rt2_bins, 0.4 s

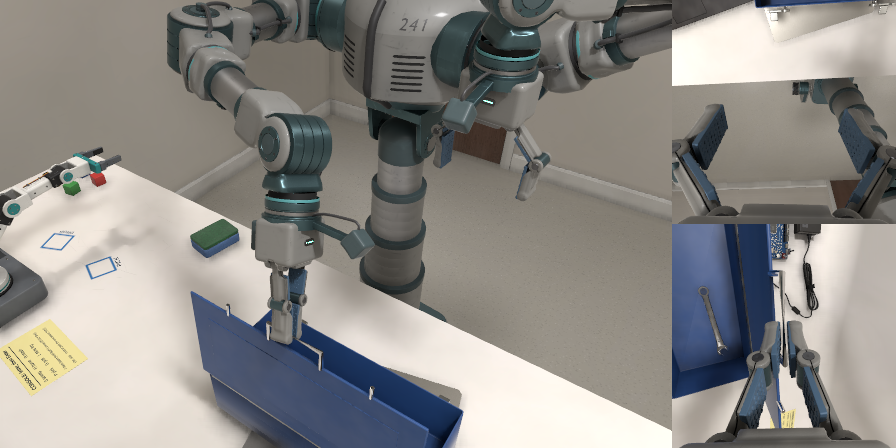R 553 209 304, 39 25 -88, 90 9 43, 6. L 322 319 447, 0 0 -100, 0 -100 0, 96. Camera 838 530 795, -60 -51 -62, -65 76 0

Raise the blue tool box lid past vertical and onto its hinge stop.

0 161 131 126 130 108 129 255 128 128 128 128 128 128 0
